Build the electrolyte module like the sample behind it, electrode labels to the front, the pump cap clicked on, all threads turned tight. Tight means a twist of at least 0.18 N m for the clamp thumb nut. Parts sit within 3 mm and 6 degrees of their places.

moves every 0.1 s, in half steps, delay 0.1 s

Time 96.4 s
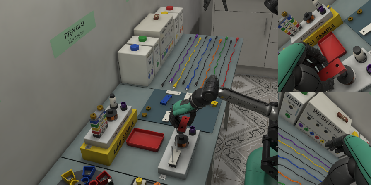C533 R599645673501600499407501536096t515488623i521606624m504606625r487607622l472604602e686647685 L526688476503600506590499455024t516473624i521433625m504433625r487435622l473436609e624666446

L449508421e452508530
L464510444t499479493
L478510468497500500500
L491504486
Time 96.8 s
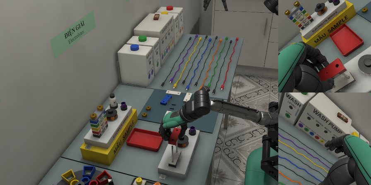C533 R599645673501600499407501536096t515488623i521606624m504606625r487607622l472604602e686647684 L517689462503600505589500455024t516473624i521433625m504433625r487435622l473436609e614669452

hold
hold
hold
L501502498502500501500
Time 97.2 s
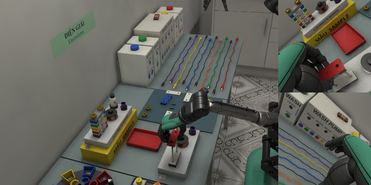C533 R599645673501600499407501536096t515488623i521606624m504606625r487607622l472604602e686647685 L516689461503600504589499455024t516473624i521433625m504433625r487435622l473436609e613669453

L503504497503500503500
L504506498
L503506500502500501500
L500508500
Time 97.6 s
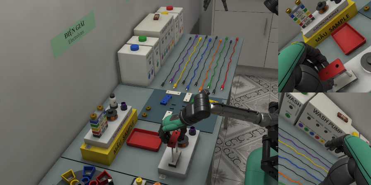C533 R599645673501600499407501536096t515488623i521606624m504606625r487607622l472604602e686647685 L516690460502600506589501455024t515473624i521433625m504433625r487435622l473436609e614669452

L500508500
hold
hold
hold
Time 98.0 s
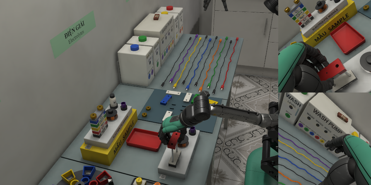C533 R599645673501600499407501536096t515488623i521606624m504606625r487607622l472604602e686647685 L516692460502600506589501455024t515473624i521433625m504433625r487435622l473436609e615669452

L501504498
L501514498
L500524500t499479493
L502528501
L500530500
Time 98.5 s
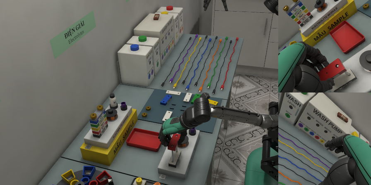C533 R599645673501600499407501536096t515488623i521606624m504606625r487607622l472604602e686647685 L516694460502600506589501455024t515473624i521433625m504433625r487435622l473436609e615669451

L500532500
L500532500
L500530500
L500530500
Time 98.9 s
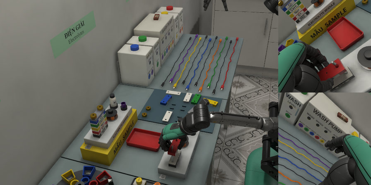C533 R599645673501600499407501536096t515488623i521606624m504606625r487607622l472604602e686647685 L516701460502600506589501455024t515473624i521433625m504433625r487435622l473436609e617670450

L500530500
L502532501
L500530500
L500524500
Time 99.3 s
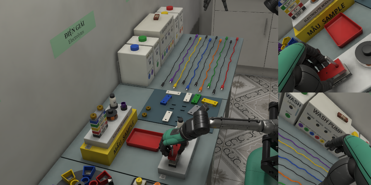C533 R599645673501600499407501536096t515488623i521606624m504606625r487607622l472604602e686647685 L516708460502600506589501455024t515473624i521433625m504433625r487434622l473436609e618671449

L501516498
L500508500
hold
hold
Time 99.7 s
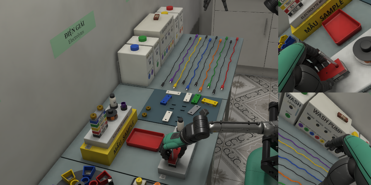C533 R599645673501600499407501536096t515488623i521606624m504606625r487607622l472604602e686647685 L516712460502600506589501455024t515473624i521433625m504433625r487435622l473436609e619671449

hold
Lt499489497i500507498m500503499r500502499
L500496500t501500500i500501500m500501500r500501500
Lt500501500i500499500m500499500r500499500l500499500
L502494501t500501500i500498500m500498500r500498500l500498500
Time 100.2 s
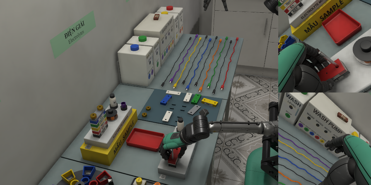C533 R599645673501600499407501536096t515488623i521606624m504606625r487607622l472604602e686647685 L516711460502600506589501455027t515475624i521433625m504433625r487434622l473436609e619671449

L502478501t500501500i500497500m500497500r500497500l500497500
L502456504t500502500i500497500m500497500r500497500l500496500
L500430516t500505500i500496500m500495500r500493500l500490500
L501412530
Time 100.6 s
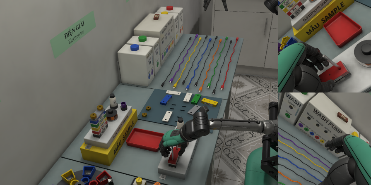C533 R599645673501600499407501536096t515488623i521606624m504606625r487607622l472604602e686647685 L516705461502600506589501455032t515476624i521429625m504430625r487431622l473432609e618670450

L500416540
L500434545501498498500i500499500
L501462557
L502486571
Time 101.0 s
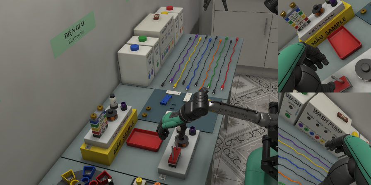C533 R599645673501600499407501536096t515488623i521606624m504606625r487607622l472604602e686647685 L516691468502600506589501455038t515480624i521427625m504426625r487426622l473424609e615670452

L501510594e493502505
L499526613498498499500e491504508
L499532626
L501536630501498498500
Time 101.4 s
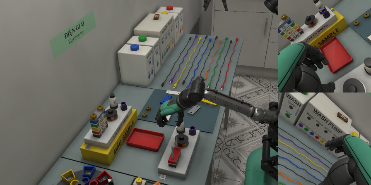C533 R599645673501600499407501536096t515488623i521606624m504606625r487607622l472604602e686647685 L516691486502600506590501456039t515480624i521426625m504426625r487426622l473424609e613670453

L502544626
L501556618501498498500
L501568612
L500574606500498500500
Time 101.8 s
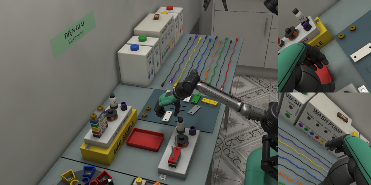C533 R599645673501600499407501536096t515488623i521606624m504606625r487607622l472604602e686647684 L516701512503600506590500457039t515480624i521426625m504426625r487426622l473424609e607674459

L499570595502498501500
L500560579
L501542557
L501528538
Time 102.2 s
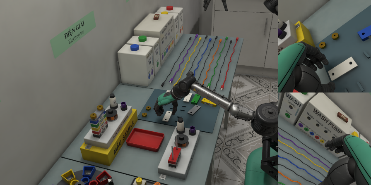C533 R599645673501600499407501536096t515488623i521606624m504606625r487607622l472604602e686648684 L515715532503600507591500458039t515480624i521426625m504426625r487426622l473424609e601681466

L500514518
hold
hold
hold
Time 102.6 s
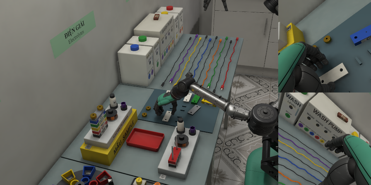C533 R599645673501600499407501536096t515488623i521606624m504606625r487607622l472604602e686647684 L515719538503600507591500458039t515480624i521426625m504426625r487426622l473424609e599682469

L501512498t500499500
L500526500
L500530500
L500524500
L501514498
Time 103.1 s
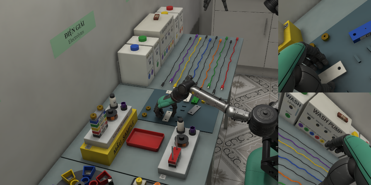C533 R599645673501600499407501536096t515488623i521606624m504606625r487607622l472604602e686648685 L515724538503600507591500458038t515480624i521426625m504426625r487426622l473424609e600684469

hold
hold
hold
Lt500496500i500505500m500504500r500505500l500506500
hold
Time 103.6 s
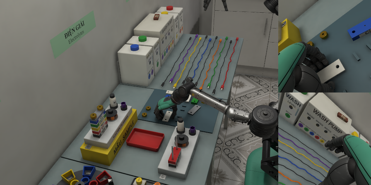C533 R599645673501600499407501536096t515488623i521606624m504606625r487607622l472604602e686648685 L515725537503600507591500458038t515480624i521426625m504426625r487426622l473424609e600684468

Lt500496500i500505500m500504500r500505500
Lt500497500i500505500m500504500r500505500l500505500
Lt500497500i500505500m500504500r500505500
Lt500497500m500504500
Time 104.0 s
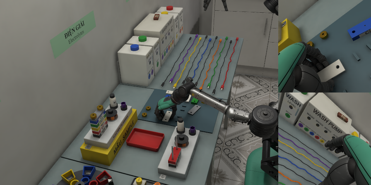C533 R599645673501600499407501536096t515488623i521606624m504606625r487607622l472604602e686648685 L515725537503600507591500458027t515475624i521433626m504432625r487433622l473432609e600684468

Li500502499m500499500r500504500l500503500
Lt500491498i500504499m501500500
Lt501486496i500506498m500501499r501502499
Lt501486496i500507498m500502499r501503499
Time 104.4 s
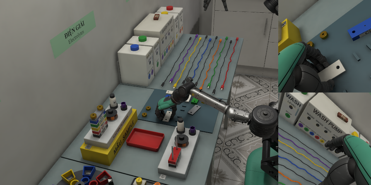C533 R599645673501600499407501536096t515488623i521606624m504606625r487607622l472604602e686648685 L515725537503600507591500458026t515475624i521434625m504433625r487436622l472435609e600684468

L500488497t500486496i500509497m500503499l500502500
L501468493t500487497i500510498r500502499e498484496
L500448476e503476487
L501436450r500502499
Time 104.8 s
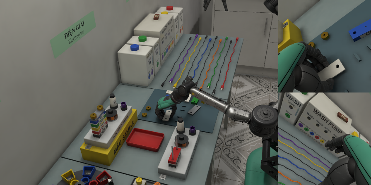C533 R599645673501600499407501536096t515488623i521606624m504606625r487607622l472604602e686648685 L515721536503600507591500458024t516473624i521434626m504434625r487435622l472437609e600682467

L500428421
L500422399500502500500
L500422384500504500500
L500426375
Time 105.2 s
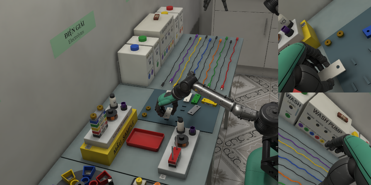C533 R599645673501600499407501536096t515488623i521606624m504606625r487607622l472604602e686648685 L515706519503600507591500458024t516474624i522434626m504434625r487435621l472437609e606676460

L499436370501504498500
L499446367
L499456364500504500500
L499460364
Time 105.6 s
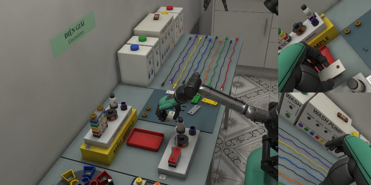C533 R599645673501600499407501536096t515488623i521606624m504606625r487607622l472604602e686648685 L516693492503600508590500455024t516474624i522434626m504434625r487435621l472437609e612672454

L500472372
L501490389500502500500e504486495
L501506413
L501512438497502500500
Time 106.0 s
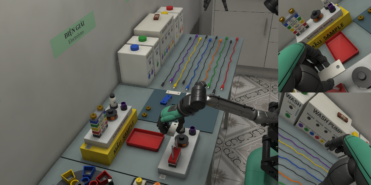C533 R599645673501600499407501536096t515488623i521606624m504606625r487607622l472604602e686648685 L516689470503600508589501454024t516474624i522434626m504434625r487435621l472437609e613670453

L500514463
hold
hold
hold
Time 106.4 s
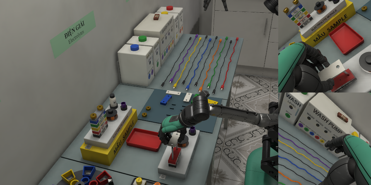C533 R599645673501600499407501536096t515488623i521606624m504606625r487607622l472604602e686648685 L516691461503600507588500453024t516474624i522434626m504434625r487435621l472437609e613669453

hold
L498500499503494500500
L498500499504490501500
L501500498
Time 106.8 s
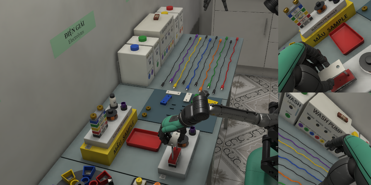C533 R599645673501600499407501536096t515488623i521606624m504606625r487607622l472604602e686648685 L516691461503600508590501456024t516474624i522434626m504434625r487435621l472437609e614669452

L503502500
L500506500500498500500
L500508500
L500508500
